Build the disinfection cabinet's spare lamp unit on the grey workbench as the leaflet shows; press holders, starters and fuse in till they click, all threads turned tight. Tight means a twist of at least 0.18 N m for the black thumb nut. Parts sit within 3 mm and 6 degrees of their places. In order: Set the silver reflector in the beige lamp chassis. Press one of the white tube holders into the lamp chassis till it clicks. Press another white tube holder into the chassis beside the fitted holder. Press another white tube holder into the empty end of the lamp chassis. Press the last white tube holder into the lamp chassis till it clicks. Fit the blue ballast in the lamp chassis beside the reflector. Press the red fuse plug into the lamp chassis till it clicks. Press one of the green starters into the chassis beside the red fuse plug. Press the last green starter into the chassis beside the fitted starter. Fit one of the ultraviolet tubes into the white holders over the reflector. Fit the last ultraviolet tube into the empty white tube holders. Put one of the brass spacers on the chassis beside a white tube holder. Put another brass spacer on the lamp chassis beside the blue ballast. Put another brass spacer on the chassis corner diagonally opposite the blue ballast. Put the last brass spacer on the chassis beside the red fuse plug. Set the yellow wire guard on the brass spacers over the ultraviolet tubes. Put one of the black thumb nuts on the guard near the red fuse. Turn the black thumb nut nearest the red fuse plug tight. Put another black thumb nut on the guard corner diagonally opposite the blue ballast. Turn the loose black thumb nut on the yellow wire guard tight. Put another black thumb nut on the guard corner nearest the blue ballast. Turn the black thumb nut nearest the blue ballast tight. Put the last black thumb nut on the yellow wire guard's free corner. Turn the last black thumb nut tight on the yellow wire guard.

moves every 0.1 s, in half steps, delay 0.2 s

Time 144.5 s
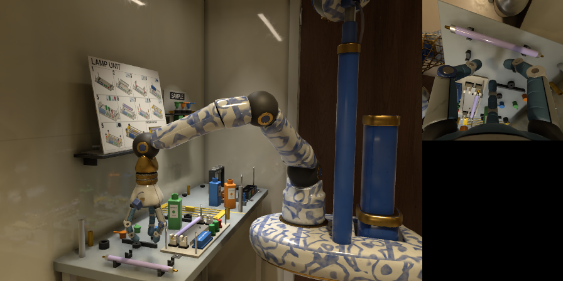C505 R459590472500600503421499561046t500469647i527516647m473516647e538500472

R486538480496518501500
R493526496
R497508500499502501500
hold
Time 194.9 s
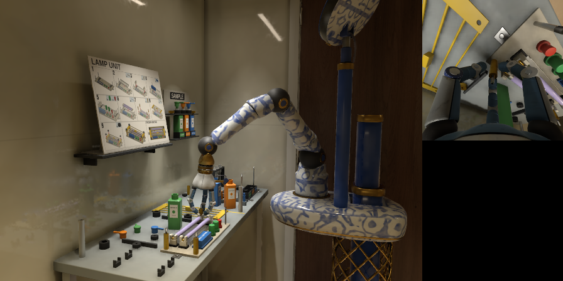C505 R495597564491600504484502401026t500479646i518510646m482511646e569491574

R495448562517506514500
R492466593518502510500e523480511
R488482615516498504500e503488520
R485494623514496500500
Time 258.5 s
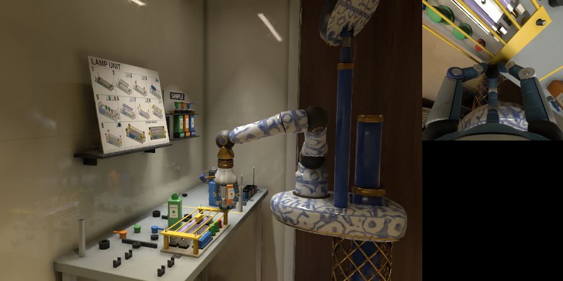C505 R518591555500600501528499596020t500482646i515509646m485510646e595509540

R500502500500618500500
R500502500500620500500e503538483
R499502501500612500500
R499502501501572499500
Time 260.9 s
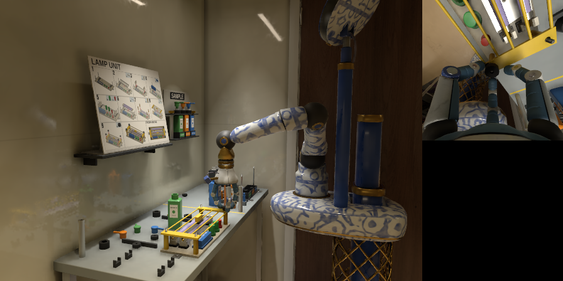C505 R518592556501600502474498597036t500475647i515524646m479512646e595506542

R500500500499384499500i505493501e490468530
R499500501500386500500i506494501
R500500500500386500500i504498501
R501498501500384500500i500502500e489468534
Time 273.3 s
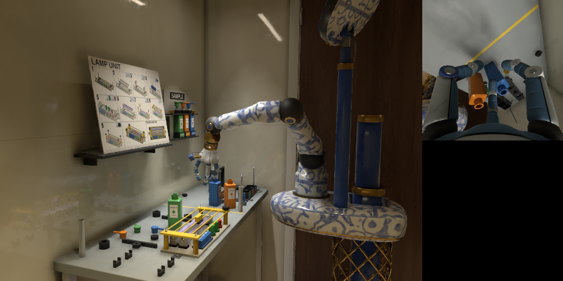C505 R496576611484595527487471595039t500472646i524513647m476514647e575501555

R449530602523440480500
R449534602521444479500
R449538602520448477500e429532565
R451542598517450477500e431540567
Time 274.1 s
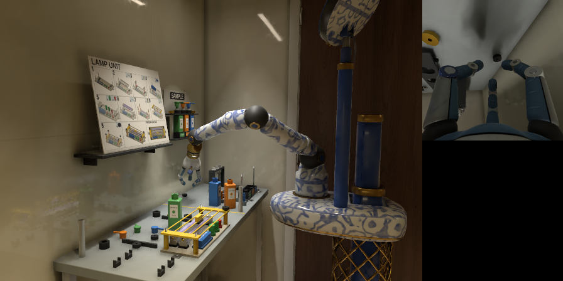C505 R476589655486590541415468541039t500472646i524513647m476514647e547509582

R487536527503488494500
R496522513501496499500
hold
hold
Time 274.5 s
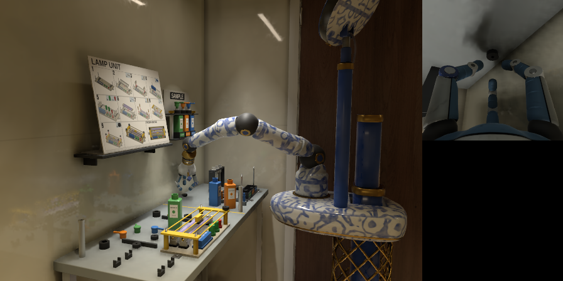C505 R471598665487589543406475525039t500472646i524513647m476514647e540516592

hold
R499516501
R496532504
R497534506
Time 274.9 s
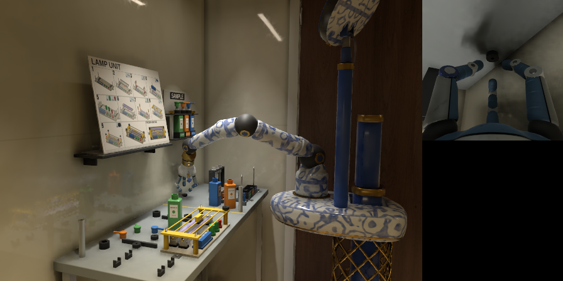C505 R471599666487589543406475524039t500472646i524513647m476514647e540516592

R499526504
R500514503
hold
hold
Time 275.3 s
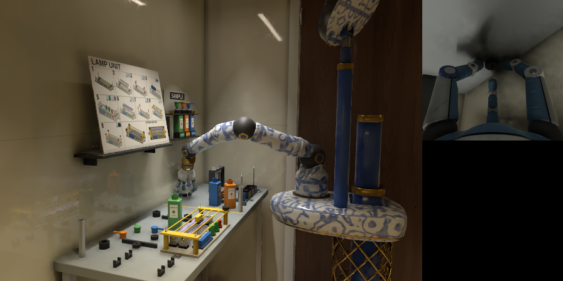C505 R470605667487589543406475524039t500472646i524513647m476514647e538520593

R500506500t500504501i496498500m504497500
R500510500t500509501
Rt500503501i496498500m504497500
R499508501t500500501i498499500m505497500
R499504501t500496501i500499500m505498500
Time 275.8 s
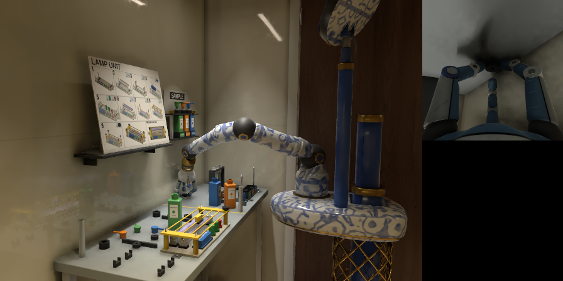C505 R470606667487589543406475524032t500478646i521512647m478512647e538520593

R499502501t500502500i496497499m503499499
R500498500t500507498i490493496m508496496
R500492500t500512495i484490492m512493492
R500486500t500511495i487491493m510494494
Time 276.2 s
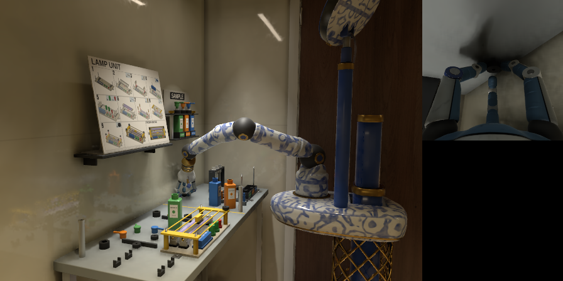C505 R470606667487589543406475524027t500480646i521513647m483510647e538520593

R501484499t500506497i494492496m501499499
Rt500505498i498491497m497501501
Rt500506498i496490497m499500501
Rt500505498i497491497m498501501
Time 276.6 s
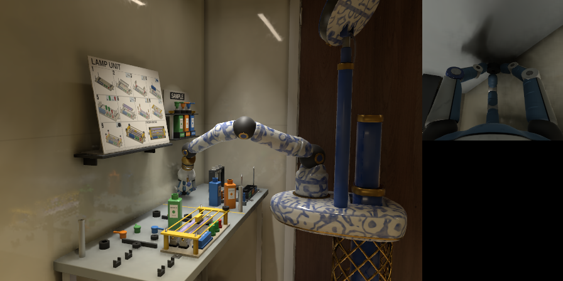C505 R470604666487589543406474524018t500482646i516514646m490506642e539519593

Rt500505498i496492498
R501496499i496493498
R506484489504498504500
R514474475509498511500
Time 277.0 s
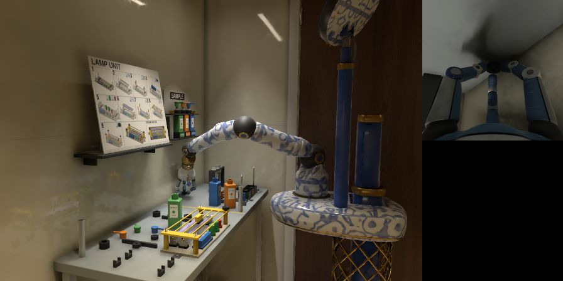C505 R470603666487589543406474524021t500481646i519512646m488506643e539518593

R530486448520496525500e545474407
R539504426530496532500
R538510405523498520500i494492497
R522506398507500499500t500507497i492491496m502499499
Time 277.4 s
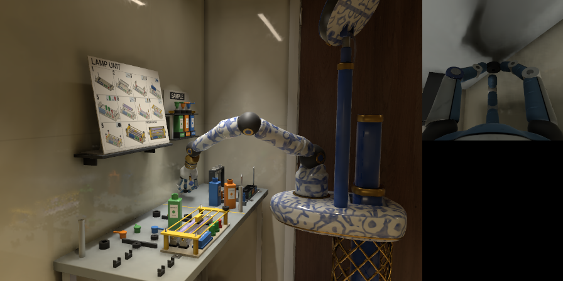C505 R473600661478584549409464520021t500481646i520512647m488507643e544514583

R505498407490504476500t500508496i491491495m504498498
R497492421479506462500t500510495i489490494m505497497
R497506452482506468500t500511495i488489493m505497497
R500524477489504483500t500511495i487487492m505497497
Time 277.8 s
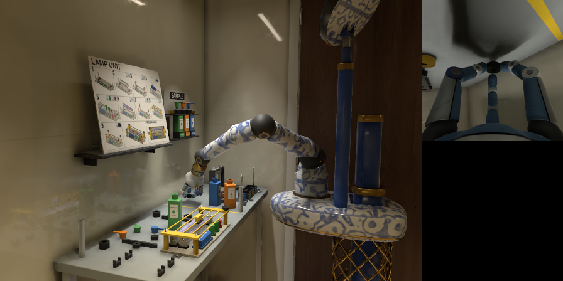C505 R478601641475580554410461517020t500481646i519512646m489506642e553516564

R501522490t500509496i490488494m502499499
R500508497t500507497i492489495m500500501
hold
Ri493489496
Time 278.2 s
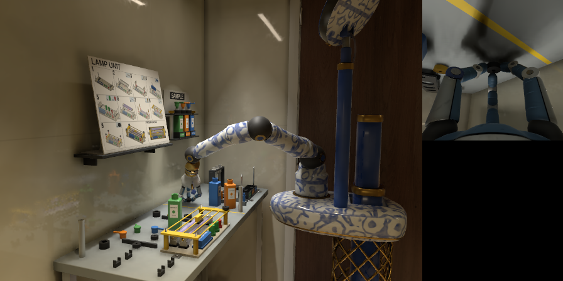C505 R478604634489587548406476523018t500482645i519512646m492505641e550518567

R500500500t500505498i497492498m496502502
R501504499497500503500
R501508499496500504500m497502501
R501510501
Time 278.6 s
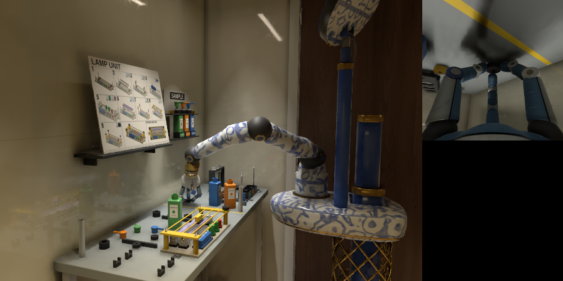C505 R478604634489587547406476523019t500481646i519512647m491505643e550518567

R501510501
hold
Ri494492496m501499499
Rt500507497i492490495m503498498
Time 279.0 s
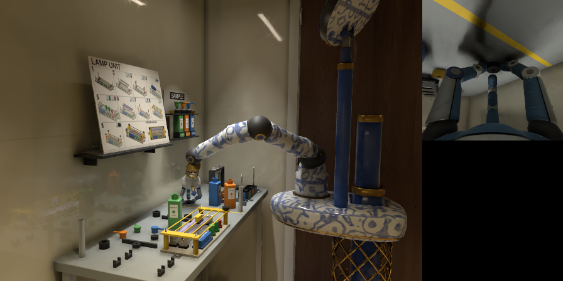C505 R478606634488588546406475523021t500481646i520512646m488507644e550518568

Rt500508497i490489495m505497498
Rt500507497i492492496m503498498
Rt500502499i497497499m499500500
Rt500499500i501500500m496502501
Rt500498500i502500500
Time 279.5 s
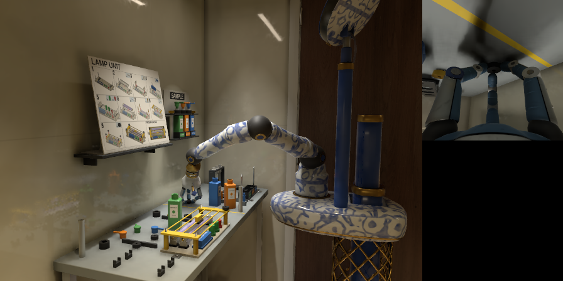C505 R478606634488588546406475523018t500482645i519513646m491505642e550518568

Rt500497500i503500500m496503501
Rt500496501i503500500m496502501
Rt500496501i504500500m497502501
Rt500495501
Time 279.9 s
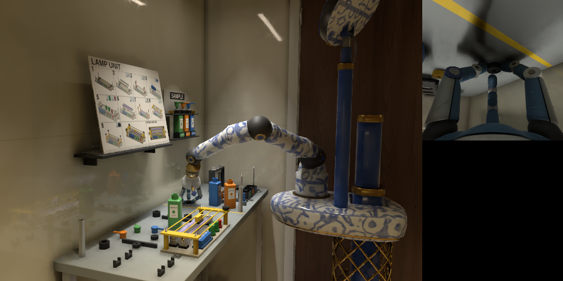C505 R478606634488588546406475523023t500481645i520514646m487507643e550518568

Ri504500500
R501500499t500494502i504500501
R501496496i504500501
R501486496t500495502i504500502
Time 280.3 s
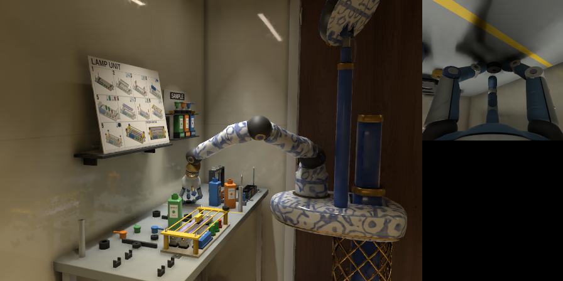C505 R478606634488588546406475523027t500479644i522514645m485508643e550518568

R500476497499498499500i502500501e507490499
R501464496497490494500i498499500m497502501e510478504
R501458493494480489500i496499500m495503502e510466516
R501468496491462480500m494504503
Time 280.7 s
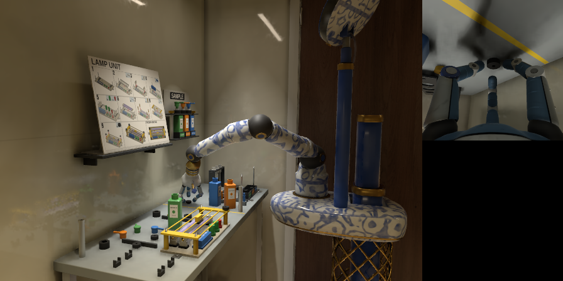C505 R478602633488589545406476522033t500474646i526514647m485509643e551516567

R499482501489446472500i498499500m495503502
R499490504486434469500
R499492504483428469500
R499494504480424472500
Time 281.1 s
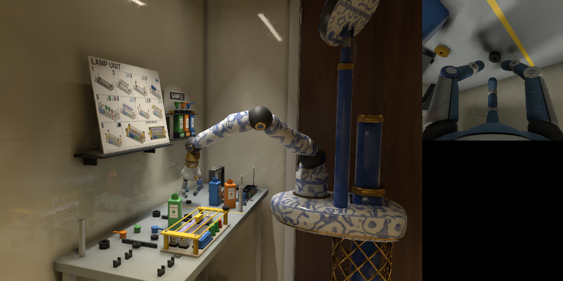C505 R478597632491593535401493493035t500474647i522513647m479512646e552508574

R497494506480422475500e487480572
R497494506479422479500
R497496503477424483500
R499500504479430487500
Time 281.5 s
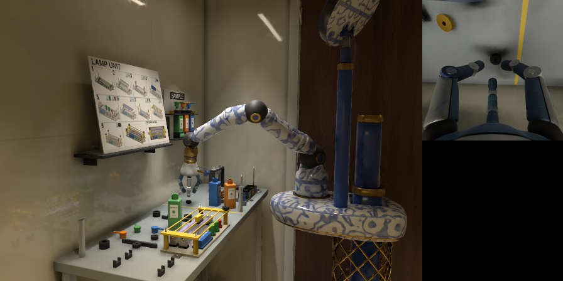C505 R478596633496598518419507442035t500474647i522513647m478513646e550502589

R499504504483442492500
R499518501489460494500
R500532500492478497500e486516514
R500524500496490499500
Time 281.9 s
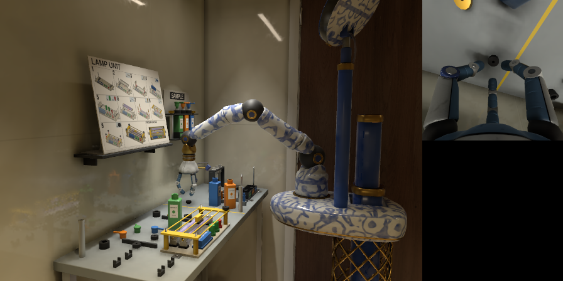C505 R478597633500600503455503411035t500474647i522513647m478513646e548501602

hold
hold
R500516500i501500500m499501500
R500532500
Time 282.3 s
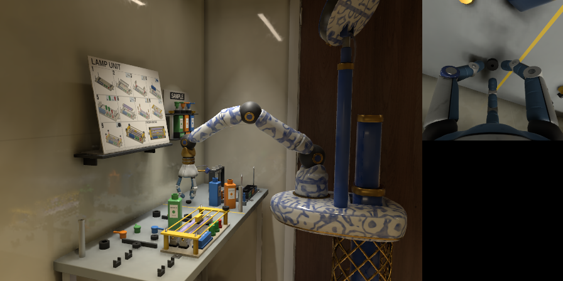C505 R478601633501600501461501408035t500474647i522513647m478513646e546503604

R500534500
R500526500
R500514500
hold
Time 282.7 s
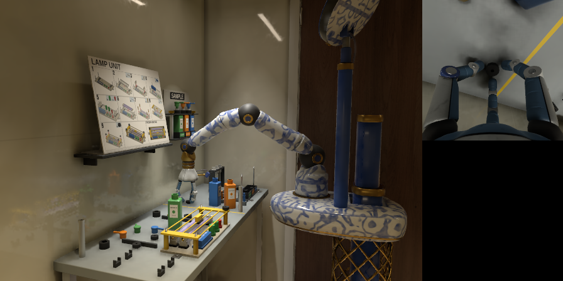C505 R478606633501600501461501408037t500474647i523513647m477513646e544505604

hold
R500502500t500505500i495498500m504498500
hold
Rt500505500m504498500
Rt500505500i495497500m504497500
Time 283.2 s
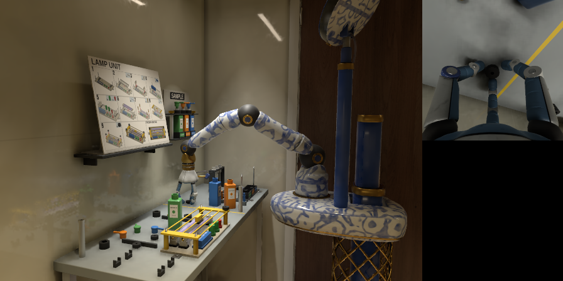C505 R478607633501600501461501408033t500476647i522512647m479513646e544506604

Rt500505500
Rt500505500i496497500m504497500
Rt500501500i499499500m500499500
Rt500505498i493496497m507496497
